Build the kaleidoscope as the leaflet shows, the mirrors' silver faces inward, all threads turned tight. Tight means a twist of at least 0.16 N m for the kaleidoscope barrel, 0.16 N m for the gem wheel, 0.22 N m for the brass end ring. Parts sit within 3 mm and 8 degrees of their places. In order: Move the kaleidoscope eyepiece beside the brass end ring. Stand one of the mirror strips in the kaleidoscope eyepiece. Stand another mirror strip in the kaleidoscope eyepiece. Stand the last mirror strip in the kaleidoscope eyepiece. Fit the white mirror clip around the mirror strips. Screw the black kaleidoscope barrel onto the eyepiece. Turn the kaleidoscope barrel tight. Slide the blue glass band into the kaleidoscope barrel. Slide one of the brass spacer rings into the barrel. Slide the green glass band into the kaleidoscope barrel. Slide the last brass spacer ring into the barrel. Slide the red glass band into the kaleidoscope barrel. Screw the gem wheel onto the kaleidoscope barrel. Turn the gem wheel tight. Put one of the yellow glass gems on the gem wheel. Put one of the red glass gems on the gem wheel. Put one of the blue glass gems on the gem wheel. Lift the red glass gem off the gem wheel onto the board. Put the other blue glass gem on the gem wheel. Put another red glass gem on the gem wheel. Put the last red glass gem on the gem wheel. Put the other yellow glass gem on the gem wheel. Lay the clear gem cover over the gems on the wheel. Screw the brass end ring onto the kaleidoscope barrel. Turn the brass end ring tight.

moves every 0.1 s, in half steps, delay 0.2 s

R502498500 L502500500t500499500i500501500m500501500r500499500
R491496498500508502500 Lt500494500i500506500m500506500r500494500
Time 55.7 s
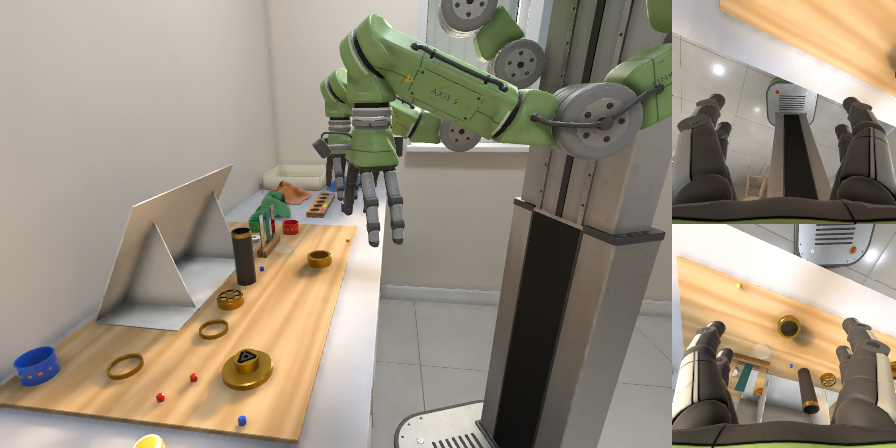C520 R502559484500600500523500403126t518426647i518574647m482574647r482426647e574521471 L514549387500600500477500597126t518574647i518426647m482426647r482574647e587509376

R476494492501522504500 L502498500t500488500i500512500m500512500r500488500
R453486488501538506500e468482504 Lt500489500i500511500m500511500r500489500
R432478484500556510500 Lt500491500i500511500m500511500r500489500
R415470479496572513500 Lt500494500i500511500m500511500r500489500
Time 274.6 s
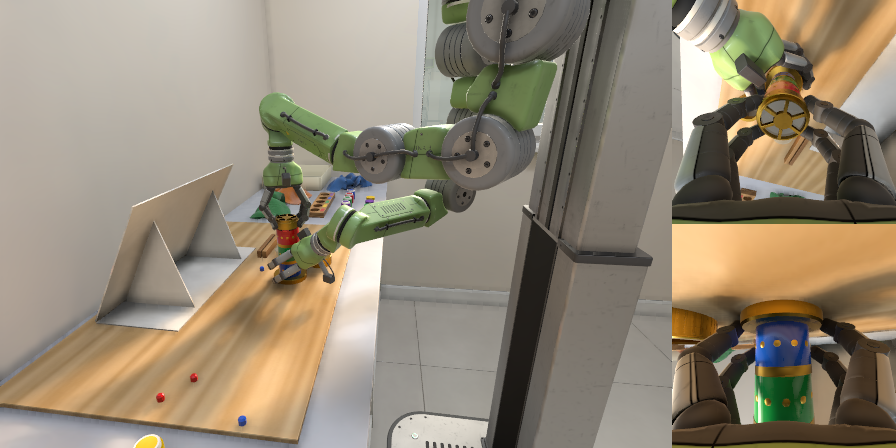C520 R467605458438561549438500422080t519451647i518547646m482531646r482470645e571558467 L468573457500600500400500499043t519528646i518469646m482473646r482525645e524522405

Rt500521498i500467495m500490498r500511497 L501502494501614502500
Rt500513499i500478498m500502501r500500501 L500502496501616502500
Rt500504500i500490500m500513502r500490502 L500502496498616501500
Rt500496500i500501500m500522502r500480502 L498502494498614501500
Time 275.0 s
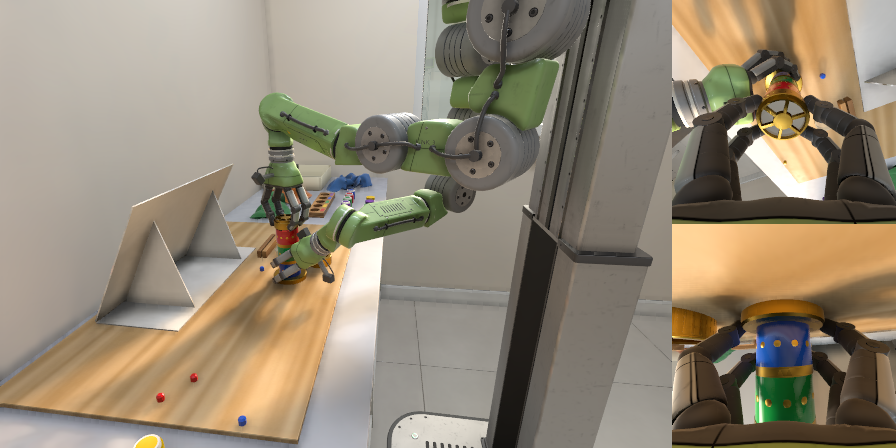C520 R466605458438562549438500422079t519451647i518547646m482524644r482476644e571558467 L468573457500600501435500576043t519528646i518469646m482473646r482525645e525518405

Rt500496500i500502500 L497502495500614500500
Rt500499500i500499500m500508500r500491500 L498502497500614500500e499494498
Rt500508500i500488500m500491499r500508499 L498502497500614500500e500502500
Rt500521499i500471497m500472495r500527495 L498502497500604500500i501546478m501542480r501460480
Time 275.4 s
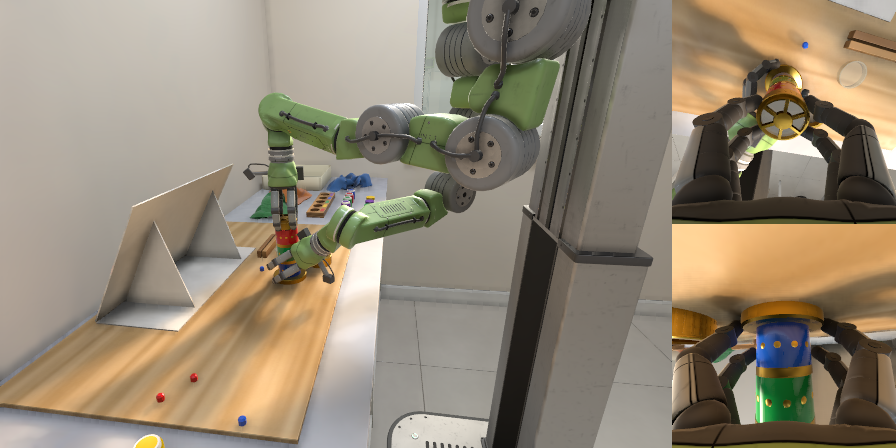C520 R466605458438561549438500422084t519448646i518548646m482543646r482458646e571558467 L468573457500600500515500599043t519528646i518469646m482473645r482525645e525515405

Rt500532496i500454489m500459488r500541487 L498502497500584500500e500498500
Rt500532495i500453488m500467488r500533488 L498500497499556503500t499483495i501526493m501523493r501478493e500506500
Rt500525497i500463493m500485496r500517495 L499496498499524503500t500500501i500501500m500501500r500499500
Rt500517499i500473497m500497500r500506499 Lt500501500i500499500m500499500r500501500
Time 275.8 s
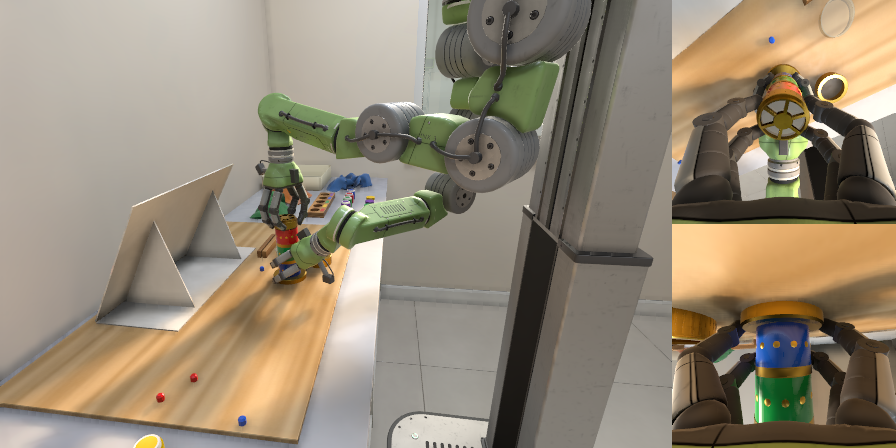C520 R466605458438561549438500422078t519451646i518546646m482523644r482476644e571559467 L468573457500600500571500571043t519528646i518469647m482472646r482525646e525516405

Rt500508500i500484499m500507502r500495501 L497496499500500500500t500501500i500499500m500499500
Rt499500500i500496500m500518502r500485502 L497496499500484500500t500501500i500499500m500499500r500500499
Rt499496501i500502501m500521502r500481502 L499498498500458500500t500501500i500498500m500498500r500501500
Rt500497500m500515501r500486501 L499498498500430500500t499506500i500494500m500493500r500508500
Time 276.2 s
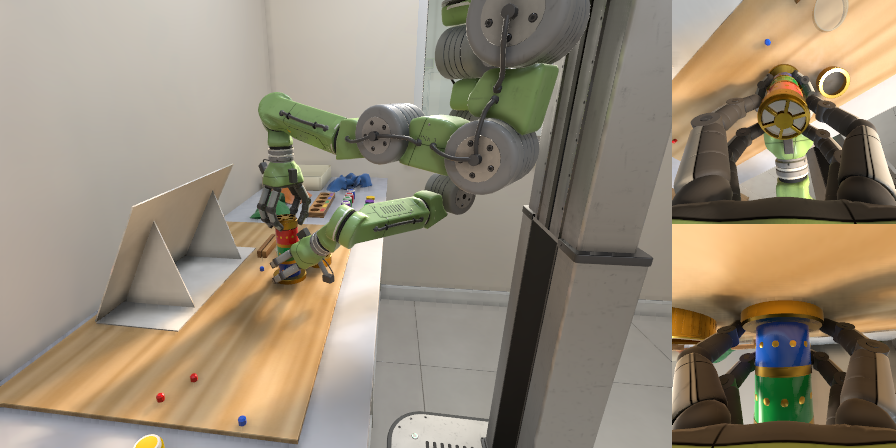C520 R466605458438561549438500422080t519450646i518546646m482530646r482470646e571559467 L468573457501600500570500572049t520532647i518467647m482470646r482529646e525516405

Rt500504501i500496501m500501500r500499500 L499498498498404501500t499507499i500495499m500493500r500510500
Rt500515499i500479498m500480497r500519497 L499498498498392501500t499506499i500497499r500509500
Rt500528497i500462492m500463490r500537490 L502500499500388500500t500501500r500503500
Rt500535494i500451486m500458485r500541485 L502498499501388502500
